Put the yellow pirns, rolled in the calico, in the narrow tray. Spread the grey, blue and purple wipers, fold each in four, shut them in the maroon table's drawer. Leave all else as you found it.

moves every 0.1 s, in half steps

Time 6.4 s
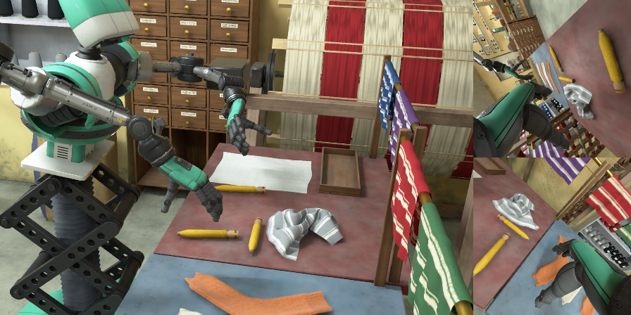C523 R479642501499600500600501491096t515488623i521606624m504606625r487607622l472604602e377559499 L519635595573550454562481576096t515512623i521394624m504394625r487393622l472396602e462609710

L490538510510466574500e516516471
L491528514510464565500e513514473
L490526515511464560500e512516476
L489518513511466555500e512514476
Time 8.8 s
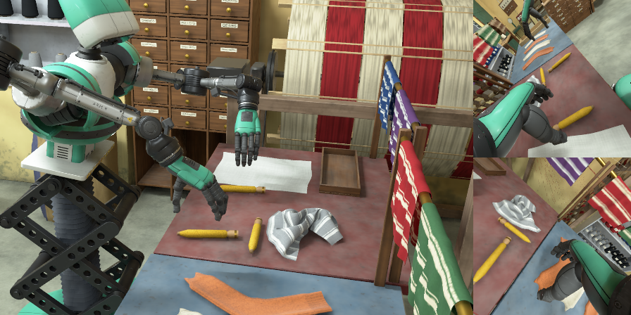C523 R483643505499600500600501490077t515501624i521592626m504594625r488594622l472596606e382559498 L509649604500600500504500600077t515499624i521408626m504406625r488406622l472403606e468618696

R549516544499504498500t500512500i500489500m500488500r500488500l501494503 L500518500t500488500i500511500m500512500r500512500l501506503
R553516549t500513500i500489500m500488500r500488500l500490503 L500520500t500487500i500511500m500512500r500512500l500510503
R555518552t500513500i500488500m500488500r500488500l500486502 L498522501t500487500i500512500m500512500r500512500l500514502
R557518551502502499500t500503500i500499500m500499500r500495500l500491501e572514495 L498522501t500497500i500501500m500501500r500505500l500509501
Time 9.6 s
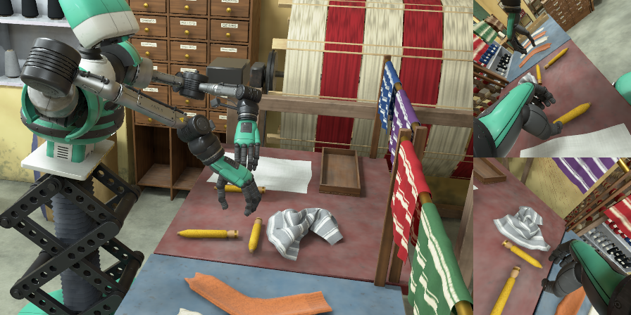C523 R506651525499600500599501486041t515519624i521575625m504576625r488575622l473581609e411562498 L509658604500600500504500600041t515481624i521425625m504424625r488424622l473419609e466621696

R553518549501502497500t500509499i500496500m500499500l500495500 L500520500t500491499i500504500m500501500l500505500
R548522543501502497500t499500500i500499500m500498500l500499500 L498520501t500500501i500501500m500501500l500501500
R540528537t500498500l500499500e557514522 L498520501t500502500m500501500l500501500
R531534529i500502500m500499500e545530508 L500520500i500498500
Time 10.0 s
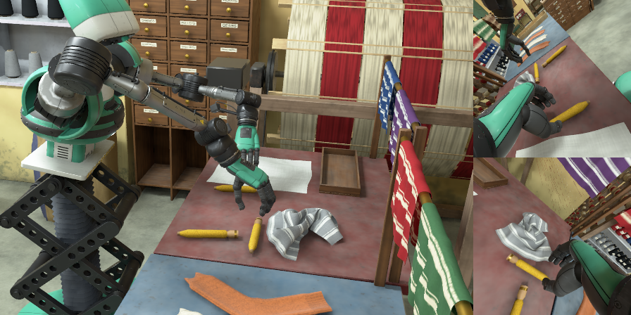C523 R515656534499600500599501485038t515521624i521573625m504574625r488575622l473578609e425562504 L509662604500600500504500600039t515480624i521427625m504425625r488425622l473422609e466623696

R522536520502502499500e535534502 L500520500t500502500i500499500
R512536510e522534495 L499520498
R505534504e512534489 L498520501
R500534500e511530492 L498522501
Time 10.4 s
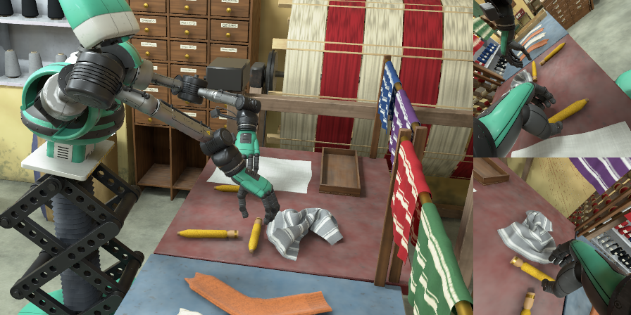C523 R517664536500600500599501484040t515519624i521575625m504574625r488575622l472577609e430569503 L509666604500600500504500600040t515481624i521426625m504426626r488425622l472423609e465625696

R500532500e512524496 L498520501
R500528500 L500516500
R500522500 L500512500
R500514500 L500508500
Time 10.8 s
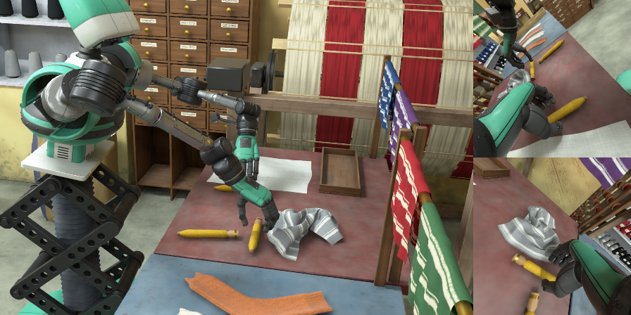C523 R518669536500600501599500484040t515519624i521575625m504574625r488575622l472577609e432573503 L509669604500600500504500600040t515481624i521426625m504426626r488425622l472423609e465626696

R498510501 L500506500
hold
R500500500
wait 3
R500502500 L498500501
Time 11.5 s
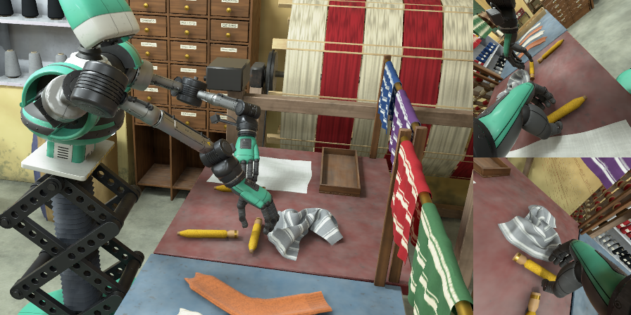C523 R518670536500600500599500484040t515519624i521575625m504574625r488575622l472577609e433574503 L509670604500600500504500600040t515481624i521426625m504426626r488425622l472423609e465627696

R500504500 L498502501
R500508500 L498508501
R500512500 L500510500
R498518501 L500514500
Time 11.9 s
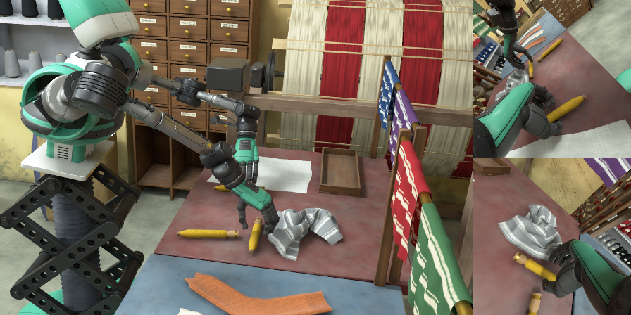C523 R518672536500600500599500484040t515519624i521575625m504574625r488575622l472577609e433574503 L509671604500600500504500600040t515481624i521426625m504426626r488425622l472423609e464627696

R498520501 L499516498
R499520498499500498500 L497516499
R499516498 L498512501
R500512500 L498508501
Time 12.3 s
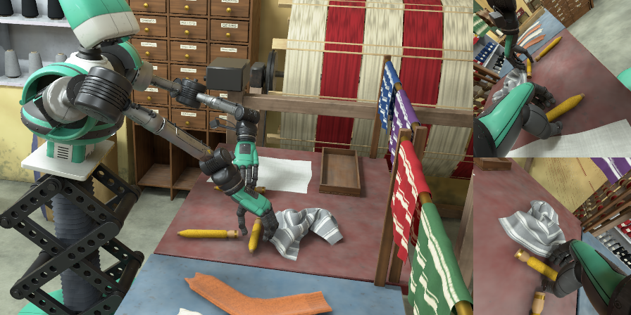C523 R517676536500600500599500484040t515519624i521575625m504574625r488575622l472577609e434577503 L508674604500600500504500600040t515481624i521426625m504426626r488425622l472423609e464629696

L500506500
R500502500
hold
hold
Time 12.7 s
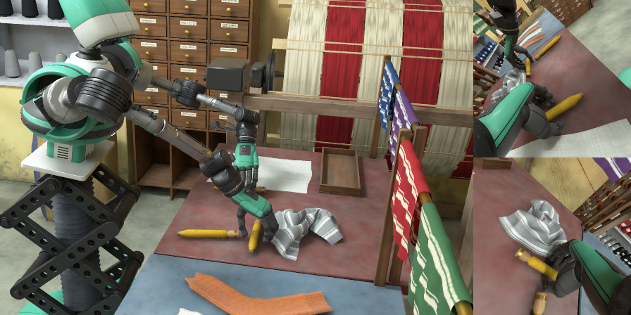C523 R518677536500600500599500484040t515519624i521575625m504574625r488575622l472577609e435577503 L508675604500600500504500600040t515481624i521426625m504426626r488425622l472423609e464629696

hold
Rt500505500i500495500m500495500r500495500l500496500 Lt500495500i500505500m500505500r500505500l500504500
hold
Ri500495500m500495500r500495500l500496500 Lt500495500i500505500m500506500r500505500l500504500
Rt500503500i500495500m500495500r500495500l500495500 Lt500495500i500505500m500506500r500505500l500505500
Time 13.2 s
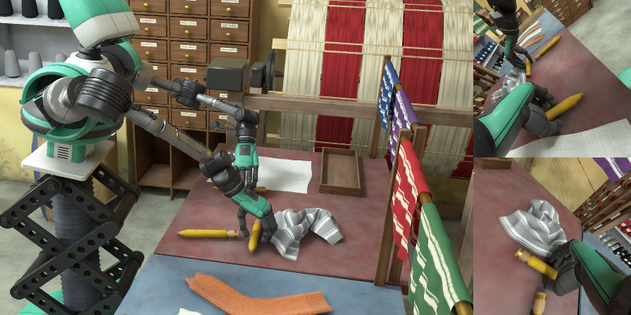C523 R518677536500600500599500484031t515523624i521570625m504569625r488570622l472573609e435577503 L508675604500600500504500600031t515476624i521431625m504430626r488430622l472427609e464629696

Rt500503500i500495500m500495500r500495500 Lt500496500i500505500m500505500r500505500l500505500
Rt500503500i500495500m500495500r500495500l500495500 Lt500496500i500505500m500506500r500505500l500505500
Rt500503500i500495500m500495500r500495500l500495500 Lt500495500i500505500m500506500r500505500l500505500
Rt500504500i500495500m500495500r500495500l500494500 Lt500495500i500505500m500506500r500505500l500505500
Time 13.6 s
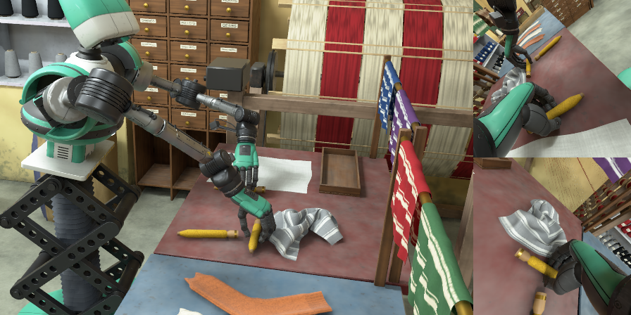C523 R518677536500600500599500484022t515526624i521564626m504564625r488564622l472567609e435577503 L508675604500600500504500600021t515472625i521436626m504437626r488436622l472433609e464629696

Ri500495500m500495500r500495500l500494500 Lt499500500i500506500m500500499r500505500l500506500
Rt500499500i500494500m500499500r500494500l500494500 Lt500495498i500502499m500502498r500506500l500507500
Rt500506499i500497499m500499499r500495500l500494500 Lt501487496i500504498m500503498r500502499
Rt501514496i500495497m500498498r500498499 Lt502480494i500507497m500505498r500502499
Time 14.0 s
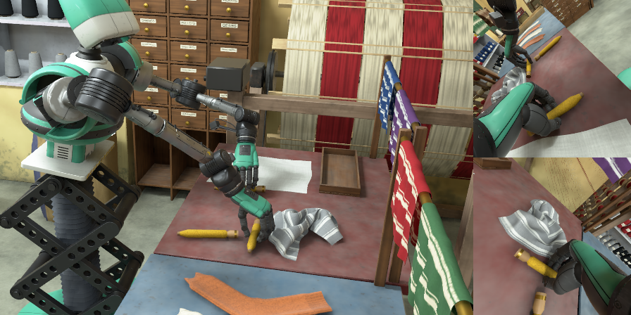C523 R518676536501600500599499484020t515525625i521560626m504561626r487559622l472560609e435577503 L508675604500600500504500600019t516472624i521438626m504438625r487440622l472440609e464629696

Rt501521494i500493497m500496498r500498499 Lt501481494r500502499
Rt501518494r500497499 Li499509497m500505498r500502499
Rt500517495i499490497m500495498r500498499 Lt500483495
Rr501497499 Li499510497
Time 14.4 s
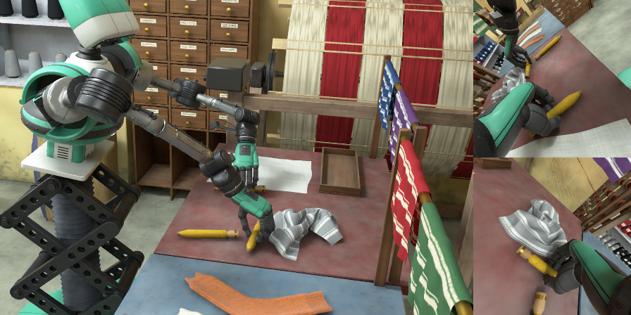C523 R518677536500600500599500484017t517529624i521562626m504561625r487559622l472558609e435577503 L508675604500600500504500600017t516470624i521437625m504438625r487440622l472441609e464629696

Ri499489496
hold
hold
R498498501 L498494501500498500500
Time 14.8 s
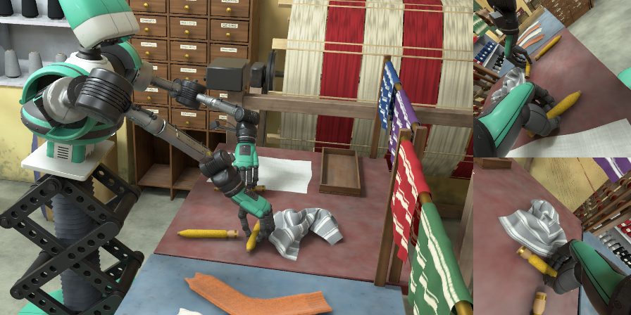C523 R518677536500600500599500484017t516529624i521561625m504561625r488559622l472558609e435577503 L508675604500600500504500600017t516470624i520437625m504438625r487440621l472441609e464629696

R498496501 L498486501
R500494500 L500474500500496500500
R500492500 L501462502500494500500t499484495m501506498
R500488500 L506448508500488500500e503474514
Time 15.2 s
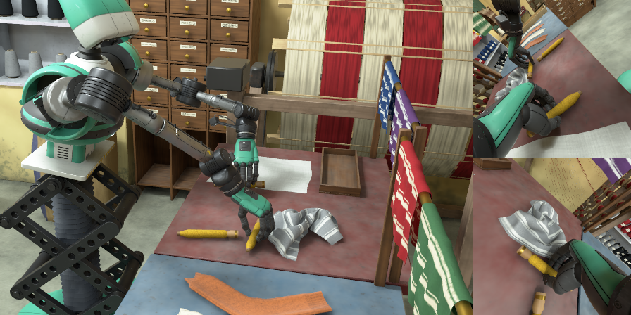C523 R518676536501600500599499484017t516529624i521561625m504561625r488559622l472558609e434577503 L508671604500600500501500600017t516470624i520437625m504438625r487440621l472441609e464628697

R498484501 L513440516499480498500
R498482501t498516496i500490497r500498499 L519450524499472498500
R498484501 L526468532497466499500
R499484503 L529486537497464499500
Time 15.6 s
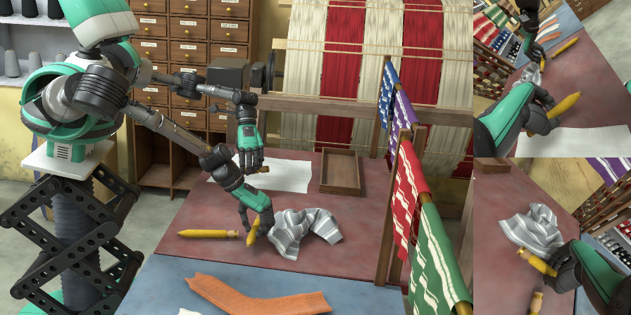C523 R517673536501600500599499484017t516528624i521561625m504561625r488559622l472558609e433575503 L512661608501600499483501599017t516470624i520437625m504439625r487440621l472441609e463623702

R499482503 L530494539499464498500
R499480503 L531498540498464496500
R498480505499500498500 L531498540498466496500
R498480508499498498500 L531500540496466497500
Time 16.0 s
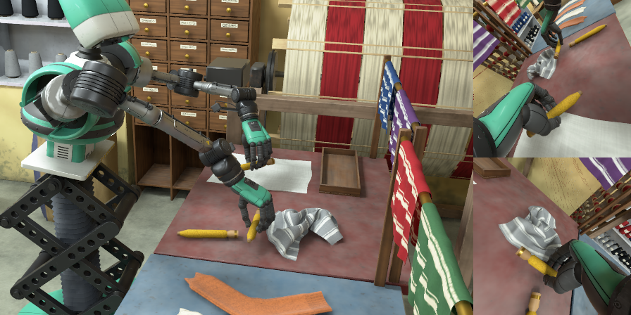C523 R517669536501600500599499484017t515528624i521561625m504561625r488559622l472558609e432573503 L519661616503600498459503591017t516470624i520437625m504439625r487440621l472441609e460622708

R498480510498498496500 L531500538497464499500t498484495
R497480511500498496500 L531502538499464498500
R497480515499500494500 L532502539498464496500
R496480518501498493500 L530500539498466496500
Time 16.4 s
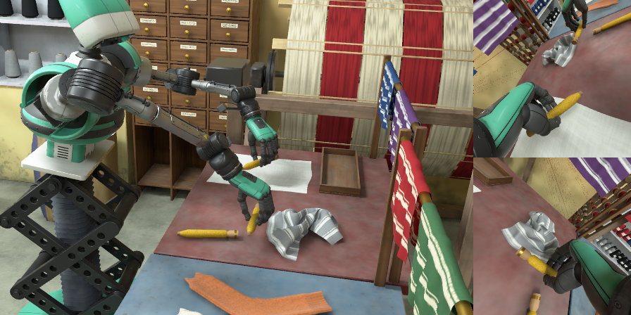C523 R517665539504600499599496485017t515528624i521561625m504561625r488559622l472558609e431572502 L525661624504600497438505578017t515470624i520437625m504439625r487440621l472441609e457622712

R493482522500498491500 L531500540498464496500e491492516
R493486524500498491500 L530500539499464498500
R494488526497498490500 L530500539498464496500
R494490526497498490500 L530500539498466496500
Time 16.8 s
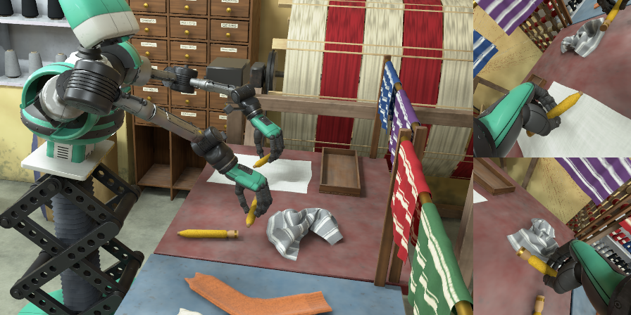C523 R516662543510599498599489487017t515528624i521561625m504561625r488559622l472558609e430572501 L532661632507600496420508560017t515470624i520437625m504439625r487440621l472441609e455621714

R493490529499498489500 L531502540499466498500
R493492529499498489500 L532504539499464498500
R494494526499496489500 L531508538498466496500
R494492526499496489500 L528520531498472496500
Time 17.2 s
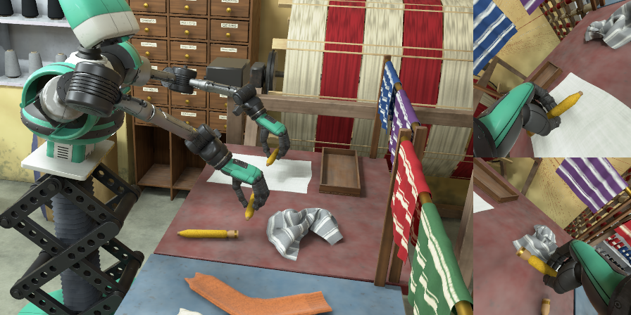C523 R515660549518598497598482489017t515528624i521561625m504561625r488559622l472558609e430573501 L538662640509600496408510539017t515470624i520438625m504439625r487440621l472441609e455622715

R494492526500498491500 L521532523499478498500
R494494523500498491500 L513534511500488500500
R496496518501498493500 L506528503
R497496511500498496500 L502520499
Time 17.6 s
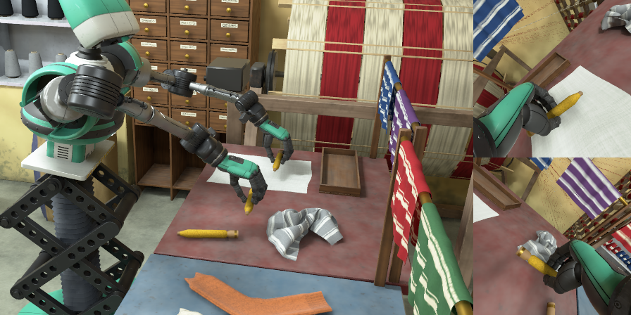C523 R514659554524597497597476490017t515528624i521561625m504561625r488559622l472558609e431575501 L542668643510599497405510530017t515470624i520438625m504439625r487440621l472441609e454624714

R498498508501500497500 L500512500
L500504500
R498500501
hold
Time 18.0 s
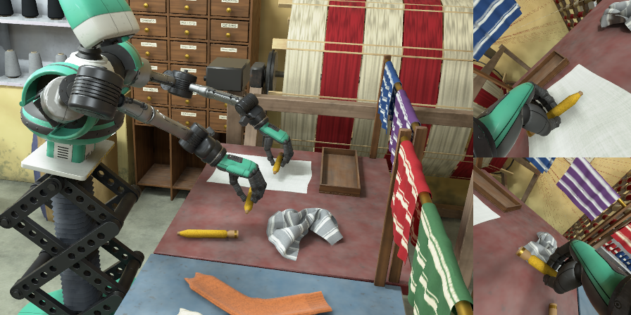C523 R514659555525597498596475490017t515528624i521561625m504561625r488559622l472558609e431575501 L542670643510599497405510530017t515470624i520438625m504439625r487440621l472441609e454625713

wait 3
L500500500
Rt500517495m501496499 L500502500
L500506500
L502510499
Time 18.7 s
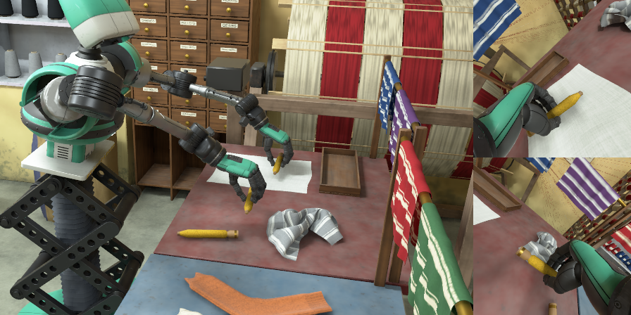C523 R514659555525597498596475490017t515528624i521561625m504561625r488559622l472558609e431575501 L542671643510599497405510530017t515470624i520438625m504439625r487440621l472441609e454625713

L502512499
L502514499
L502514499t497484495
L502512499
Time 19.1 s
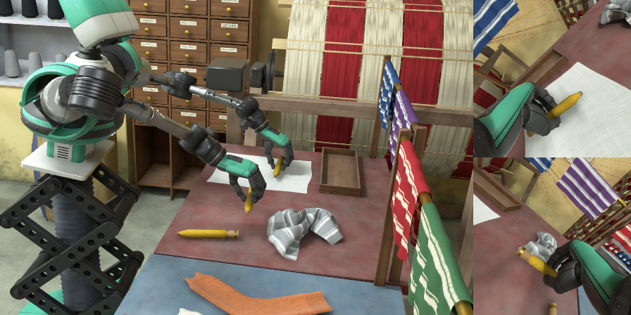C523 R514659555525597498596475490017t515528624i521561625m505561625r488559622l472558609e431575501 L542673642510599497405510530017t515470624i520438625m504438625r487439621l472441609e454626713

L500508500
L500504500
hold
hold
hold
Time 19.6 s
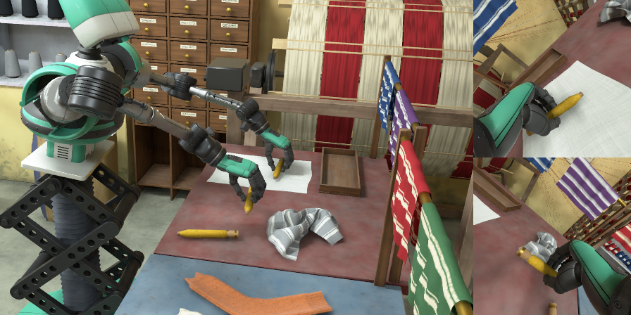C523 R514659555525597498596475490017t515528624i521561625m505561625r488559622l472558609e431575501 L543675642510599497405510530018t514470624i520438625m504438625r487439622l472441609e454627712

hold
Lt499488497i500507498m500505498r501502500
Lt500496499i500502499m500502499r500501500
Lt500501500i500499500m500499500r500499500l500499500
Lt500501500i500498500m500498500l500498500
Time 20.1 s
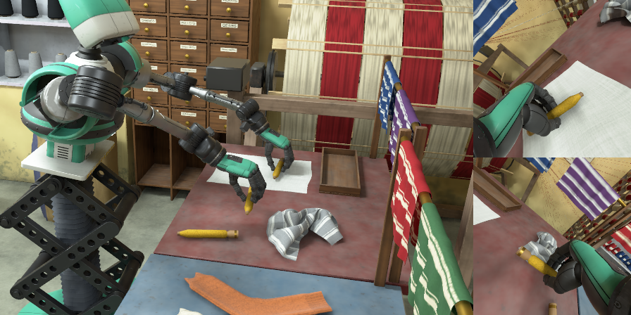C523 R514659555525597498596475490017t515528624i521561625m505561625r488559622l472558609e431575501 L543675642510599497405510530020t515472624i520437625m504438625r487438622l472441609e454627712

Lt500501500i500498500m500498500r500498500l500497500
Lt500502500i500497500m500497500r500497500l500497500
Lt500505500i500494500m500494500r500492500l500493500
Lt500506500i500493500m500492500r500491500l500491500
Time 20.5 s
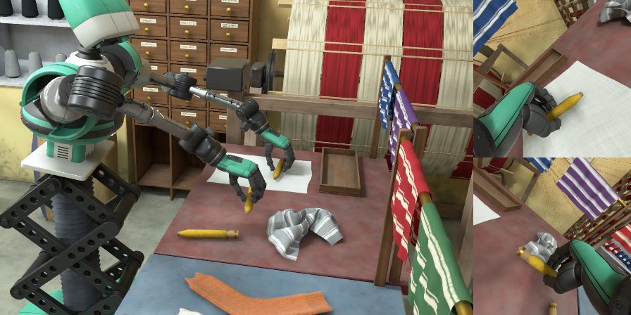C523 R514659555525597498596475490017t515528624i521561625m505561625r488559622l472558609e431575501 L543675642510599497405510530028t514476624i521432625m504433625r487433622l472435609e454627712

Li500494500r500492500l500491500
Ll500491500
hold
Lt501500500
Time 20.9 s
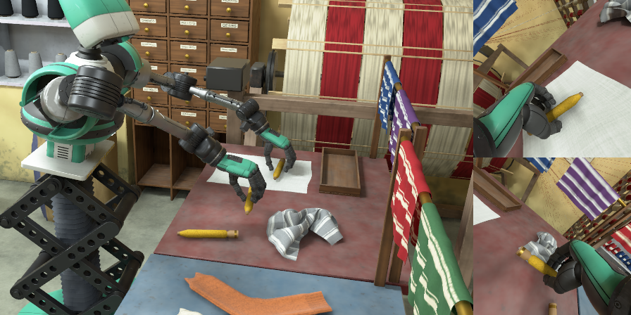C523 R514659555525597498596475490017t515528624i521561625m505561625r488559622l472558609e431575501 L543675642510599497405510530036t515479624i521428625m504428625r487427622l472425610e454627712

hold
hold
R498496501499500498500t501517495i499491497m500495498r500498499 L500494500
R499496503 L500486500
R499492503 L500472500
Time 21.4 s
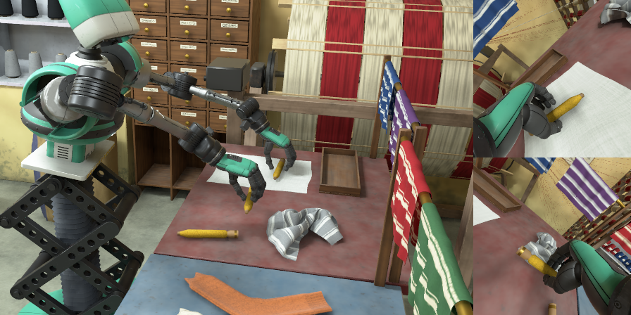C523 R514659555526597497596474490017t516528624i521561625m504561625r487559621l472558609e431575501 L543673642510599497405510530036t515479624i521428625m504428625r487427622l472425610e454626712

R498490505499500498500 L498460501e504480507
R498484508 L491444505
R498482508500500496500 L482434514500498500500
R498480508500500496500 L461436530501496502500
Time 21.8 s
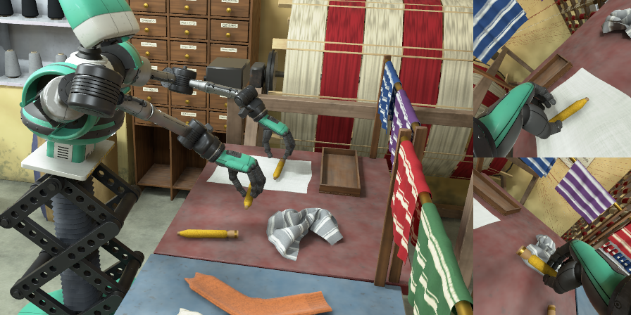C523 R514656556528596497595472490017t516528624i521561625m504561625r487559621l472558609e431574501 L540662644510599497405511529036t515479624i521428625m504428625r487427622l472425610e454622715

R496480509500500496500 L445444545501494502500
R497480511500500496500 L430456556500492504500
R497480511500500496500 L424464561500492504500
R498480510500502496500 L420468563501492506500
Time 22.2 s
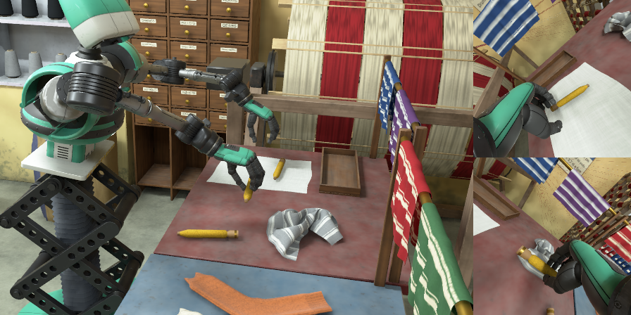C523 R514652558531595497595469490017t516528624i521561625m504561625r487559621l472558609e430573501 L526653656509600498403509524036t515479624i521428625m504428625r487427622l472425610e444616726

R498480508500502496500t500517495m500495498r500499500 L420468563501492506500
R498482508498500496500 L419470564502492508500
R498480510498500496500 L418472562502494508500
R497480511500500496500 L417472560501496511500
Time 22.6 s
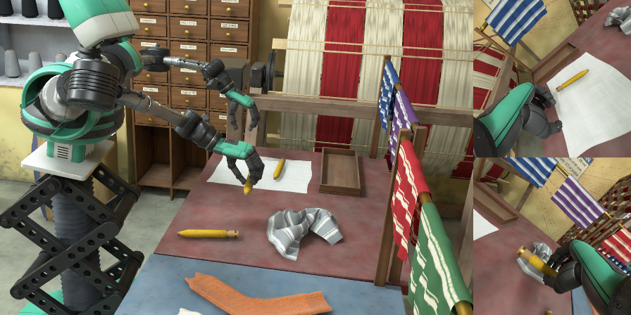C523 R513648560533594496594466490017t516528624i521561625m504561625r487559622l472558609e430571502 L510647668505600499402505519036t515479624i521428625m504428625r487427622l472425610e429607737

R497480511500500496500 L416474559502498512500
R498482508500500496500 L417474556503500514500
R499482507500502496500 L419478552501500515500
R499484507 L430480547500500513500e416452504
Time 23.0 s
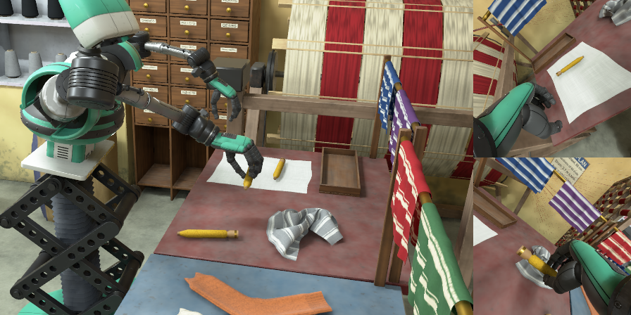C523 R513644562536593496592463489017t516528624i521561625m504561625r487559622l472558609e430570502 L493642679496600501402496518036t515479624i521428625m504428625r487427622l472425610e410595741

R498486508499500498500 L443484537501500511500e428464500
R498490505 L461488525e451478497
R499494503499500498500 L477492517500500504500e470488498
L490496507
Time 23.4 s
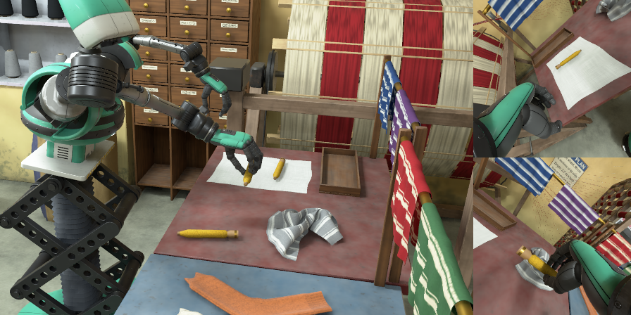C523 R513642563537593495592462490017t516528624i521561625m504561625r487559622l472558609e430570503 L486640684493600501402492518036t515479624i521428625m504428625r487427622l472425610e398589741

hold
L498502501
hold
L500498500
hold
Rt499517494
